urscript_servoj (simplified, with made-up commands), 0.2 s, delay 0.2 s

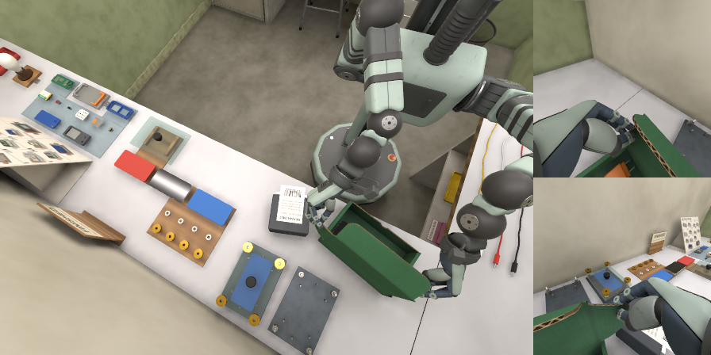R joints 157 -2 24 98 37 -13 78, 609 -136 184, 58 36 -73, 42 -90 -11, 0, tips 7 42 100, 22 43 105, 9 50 106, -8 34 49. L joints 125 16 75 67 73 4 43, 668 102 189, 51 -55 -67, -48 -82 31, 1, tips 15 -33 104, 21 -46 106, 6 -47 106, -9 -36 47. Torso joints 561. Base. Camera 740 -191 809, -29 -19 -94, -39 92 -6
right: servoj([2.7474, -0.0409, 0.4204, 1.7173, 0.6534, -0.2225, 1.3667])
right: rq_move(255)
right: set_thumb([0.007, 0.042, 0.100])
right: set_index([0.022, 0.043, 0.105])
right: set_middle([0.009, 0.050, 0.106])
right: set_ring([-0.008, 0.034, 0.049])
left: servoj([2.1761, 0.2797, 1.3142, 1.1712, 1.2765, 0.0674, 0.7422])
left: rq_move(253)
left: set_thumb([0.015, -0.033, 0.104])
left: set_index([0.021, -0.046, 0.106])
left: set_middle([0.006, -0.047, 0.106])
left: set_ring([-0.009, -0.036, 0.047])
set_torso([0.561])
set_base([0.000, 0.000, 0.0000])

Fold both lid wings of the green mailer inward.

right: servoj([2.6807, -0.0310, 0.4919, 1.6007, 0.6572, -0.3316, 1.5016])
right: set_thumb([0.015, 0.058, 0.092])
right: set_index([0.016, 0.030, 0.099])
right: set_middle([0.005, 0.035, 0.098])
right: set_ring([-0.008, 0.035, 0.048])
left: servoj([2.1716, 0.2741, 1.3217, 1.1695, 1.2636, 0.0544, 0.7367])
left: rq_move(255)
left: set_thumb([0.017, -0.057, 0.092])
left: set_index([0.016, -0.028, 0.099])
left: set_middle([0.004, -0.030, 0.098])
set_base([0.000, 0.000, 0.0001])
